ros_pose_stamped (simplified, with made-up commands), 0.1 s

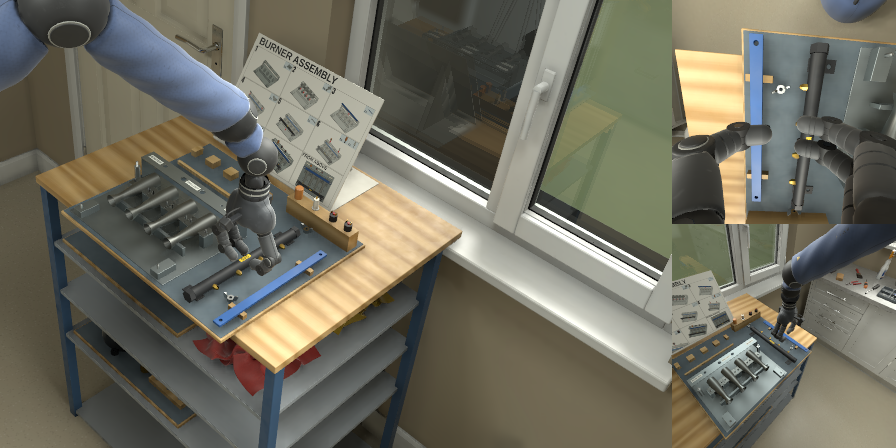R 205 -955 990, -1 3 -100, 73 69 2, 27, tips 0 -26 159, 15 24 160, -15 24 160. Base. Camera -1074 -880 2131, 77 -15 -62, -10 -99 12
pose: {position: {x: 0.2055, y: -0.9553, z: 0.9899}, orientation: {x: -0.396, y: -0.918, z: -0.014, w: 0.011}}
gripper: {position: 0.0274}
thumb: {thumb_x: 0.0000, thumb_y: -0.0258, thumb_z: 0.1586}
index: {index_x: 0.0152, index_y: 0.0241, index_z: 0.1602}
middle: {middle_x: -0.0152, middle_y: 0.0241, middle_z: 0.1601}
base: {forward: 0.0000, left: 0.0000, turn_left: 0.000}

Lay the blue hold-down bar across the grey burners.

pose: {position: {x: 0.1947, y: -0.9672, z: 0.9872}, orientation: {x: -0.392, y: -0.920, z: -0.005, w: 0.008}}
gripper: {position: 0.0272}
thumb: {thumb_x: 0.0000, thumb_y: -0.0255, thumb_z: 0.1585}
index: {index_x: 0.0152, index_y: 0.0240, index_z: 0.1603}
middle: {middle_x: -0.0152, middle_y: 0.0239, middle_z: 0.1602}
